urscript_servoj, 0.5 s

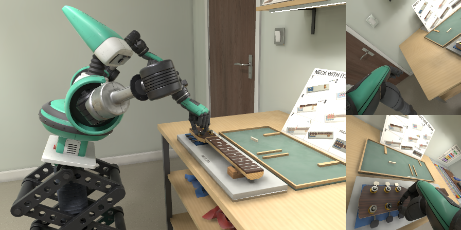R joints 141 52 -113 134 73 -93 114, 471 -171 66, 0 2 -100, 81 -58 -1, 2, tips 14 35 124, 16 59 125, 7 45 62, -10 43 55, -22 42 51. L joints 111 75 -45 136 92 -104 58, 402 230 224, 0 0 -100, -100 0 0, 96, tips 15 12 123, 21 -106 124, 4 -106 125, -13 -107 122, -28 -104 102. Torso joints 115. Base. Camera 88 -1277 432, 24 94 -25, 97 -26 -5
servoj([2.4532, 0.9092, -1.9671, 2.3352, 1.2741, -1.6293, 1.9915]) # right
rq_move(249) # right
set_thumb([0.014, 0.035, 0.124]) # right
set_index([0.016, 0.059, 0.125]) # right
set_middle([0.007, 0.045, 0.062]) # right
set_ring([-0.010, 0.043, 0.055]) # right
set_little([-0.022, 0.042, 0.051]) # right
servoj([1.9307, 1.3126, -0.7892, 2.3762, 1.6095, -1.8155, 1.0095]) # left
rq_move(0) # left
set_thumb([0.015, 0.012, 0.123]) # left
set_index([0.021, -0.106, 0.124]) # left
set_middle([0.004, -0.106, 0.125]) # left
set_ring([-0.013, -0.107, 0.122]) # left
set_little([-0.028, -0.104, 0.102]) # left
set_torso([0.115])
set_base([0.000, 0.000, 0.0000])

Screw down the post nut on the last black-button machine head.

servoj([2.5067, 0.5696, -2.0818, 2.0055, 1.7318, -1.8439, 2.7197]) # right
rq_move(255) # right
set_thumb([0.016, 0.041, 0.123]) # right
set_index([0.017, 0.055, 0.124]) # right
set_ring([-0.010, 0.044, 0.055]) # right
set_little([-0.021, 0.042, 0.052]) # right
servoj([1.9316, 1.3081, -0.7902, 2.3741, 1.6085, -1.8172, 1.0112]) # left
